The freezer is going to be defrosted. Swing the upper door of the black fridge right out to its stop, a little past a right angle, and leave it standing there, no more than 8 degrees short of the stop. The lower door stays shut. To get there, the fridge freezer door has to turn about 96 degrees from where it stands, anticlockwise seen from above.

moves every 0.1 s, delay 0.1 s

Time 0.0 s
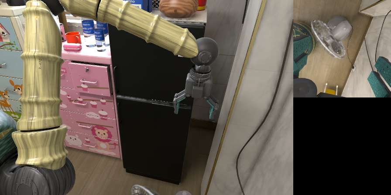C534 R539608386500600500596500473112e425513399

hold
R499500501
R498503504501499501500
R497508510503497501500
R496514516505495502500e504499499
R493519523508494503500e506500500
R490523530510493503500e508499498
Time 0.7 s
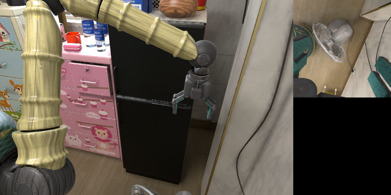C534 R538612390498600504597503477112e426513399

R487526535512491503500e509498497
R483528540514490504500e511498496
R479530544515490504500e512497495
R476530548517490504500e514497494
R472528551519490503500e515497493
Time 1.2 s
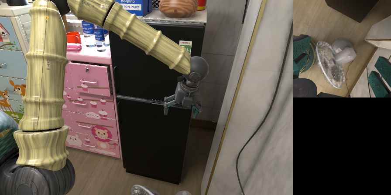C534 R529628413488595527599513497112e432512398

R468527551520490503500e515497493
R464525551520491503500e517497492
R462521551520492503500e518497492
R459518549520494502500
R458514546520495501500
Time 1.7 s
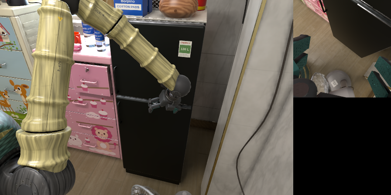C534 R513641438477582553597516518112e439512396

R457511543519496501500e518497490
R457508539518498501500e519497490
R458505534516499501500e518498491
R459502530514500500500e516498491
R461501526513501500500e515498492
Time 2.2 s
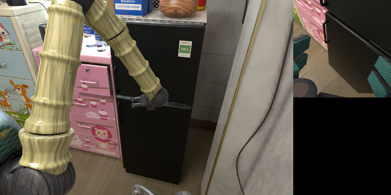C534 R490647461472561575596509528112e447511392

R463500521511502500500e515499492
R466499517509502499500e514499492
R469498514507501499500e512499493
R471497511506501500500e511499494
R475497508505502500500e510499494
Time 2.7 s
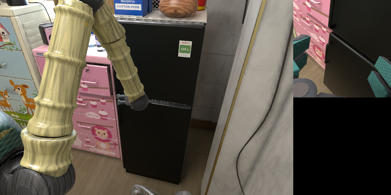C534 R469647473476546586596502526112e454510388

R479497506504502499500e509499495
R482498504e508500496
R486499502501500500500e506500497
R491499501501500500500e505501498
R495499501e503501499
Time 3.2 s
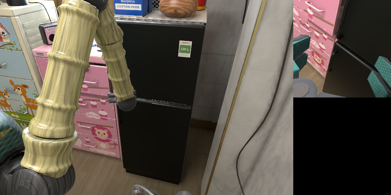C534 R460646476478542588597500524112e457510386

Re502501499
hold
hold
R499500501501500500460
R495502510505501501460
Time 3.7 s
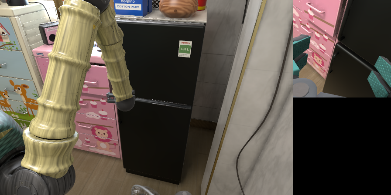C534 R459646476478541588597500524112e458510386

R491504520510501502460
R487506531513501503460
R485506537515502504460
R485504538513501503500
R487503536509501502500
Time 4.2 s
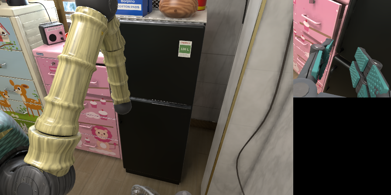C534 R454648489479524595598500522033e460520400

R490501529505501502500
R493501522503500501500
R496499516
R497500510500500500470
R498499505
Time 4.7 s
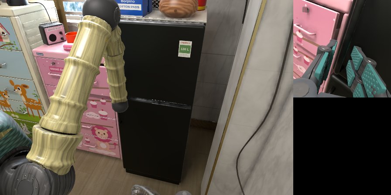C534 R449649504479514597598500521030e460528410

hold
hold
R499500496500499500500
R498500491500497500500
R497500482500494500500
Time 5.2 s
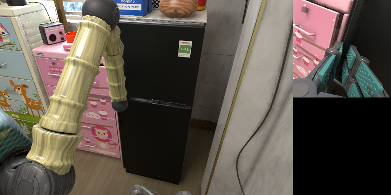C534 R449649504478514596598500522012e460527410

R497499473500492500500
R497499462500490500500e514495487
R498499457500489500500
R500499453500488500500
R502499450500487500500
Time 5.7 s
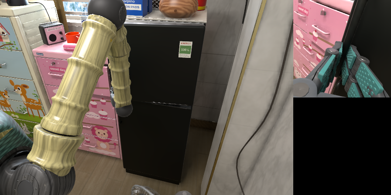C534 R448649486461514591592500539012e469525402

R505499448500487500500
R507499448500488500500
R510498449500489500500
R512498449500490500500e517496481
R515498450500491500500e515497482
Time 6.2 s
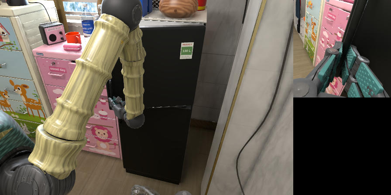C534 R451649458440515579580500561012e481523391

R517498451500492500500
R519498452500493500500
R522498453500494500500
R524498454501496500500
R526498455501497500500
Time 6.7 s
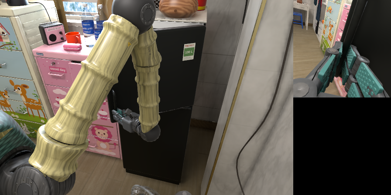C534 R461649431429515569569500572012e489522380

R528498457
R530498459
R533498460
R535498461500502501500
R536498463501503500500
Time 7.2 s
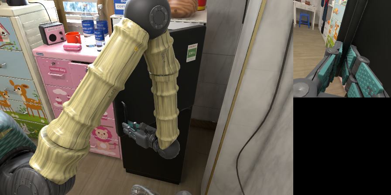C534 R478649408427515567567500574012e498523370

R538498465500505500500
R540498468500506500500
R541498469500507500500
R543498471500509500500
R545498473500509500500
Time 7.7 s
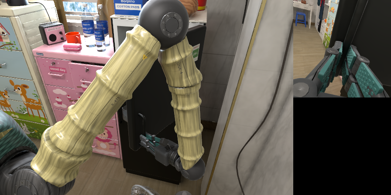C534 R499649389433515573573500568012e507526359

R546498476500510500500
R547498478500510500500
R548498481500511500500e514508481
R549498483500511500500
R548498486500511500500
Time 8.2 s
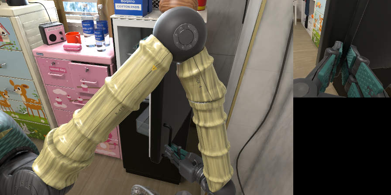C534 R524649375446515583584500555012e515530350

R545498490500510500500
R540498493500509501500
R537498495500508501500
R533498497500507500500e507506491
R529498498500506500500e505505492
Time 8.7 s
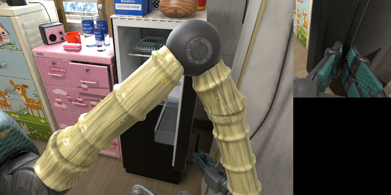C534 R545649370458514590590500543012e520535346

R524498499500505500500e505504495
R521498500500505500500e504504496
R515498500
R510498501500503500500
R506498501
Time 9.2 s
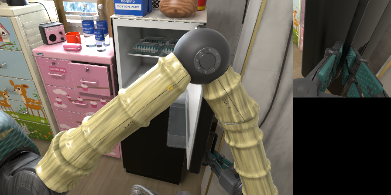C534 R559649368465514592593500536012e523537343

R504498501
hold
hold
hold
R498498501499501500513
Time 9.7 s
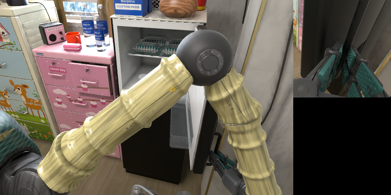C534 R561649368466514593594500535012e523537343

hold
hold
hold
R501500494
R506500483
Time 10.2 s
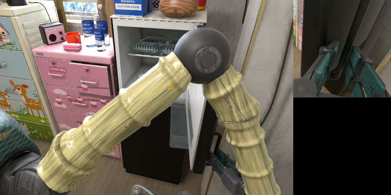C534 R560649368466515593594500534025e522537343

R509501470500502501500
R509502459501504501500
R504501454501506500540e507505480
R497498454500508499540e503501481
R492497461500508499540
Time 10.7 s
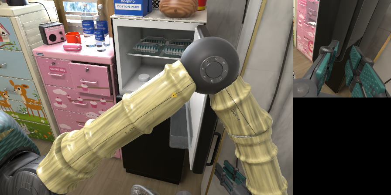C534 R564650349473514595596500527039e526540335

R491497471500507500540
R493497483500504500540
R494497493500501500531
R496498500
hold
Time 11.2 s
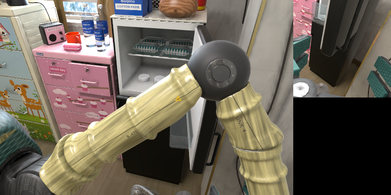C534 R561649337481514597598501519112e525539333

hold
hold
hold
R503503499
R503503499500500500500
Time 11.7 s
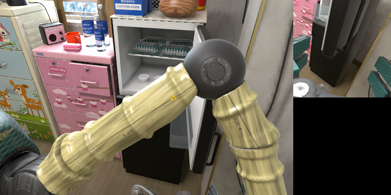C534 R561648338481514597598500519112e526540332

hold
hold
hold
hold
hold
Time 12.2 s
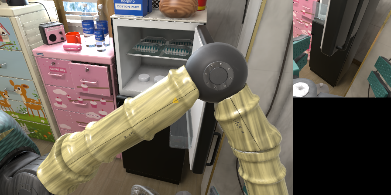C534 R562650337481514597598500519112e527541332

hold
hold
hold
hold
hold
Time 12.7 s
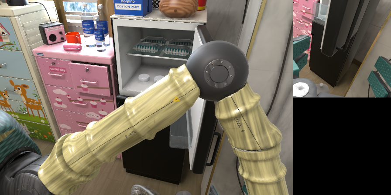C534 R561649337481514597598500519112e526540332

hold
hold
hold
hold
hold
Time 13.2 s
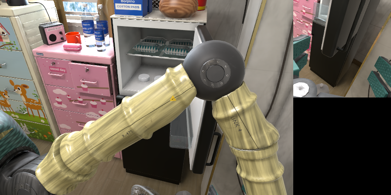C534 R561649338481515597598500519112e527541332

hold
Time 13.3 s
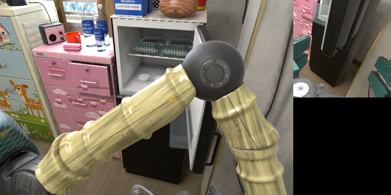C534 R561649338481515597598500519112e527541332

hold
hold
hold
hold
hold
hold
hold
hold
hold
hold
hold
hold
hold
hold
hold
hold
hold
hold
hold
hold
hold
hold
hold
hold
hold
hold
hold
hold
hold
hold
hold
hold
hold
hold
hold
hold
hold
hold
hold
R500500500
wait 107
done
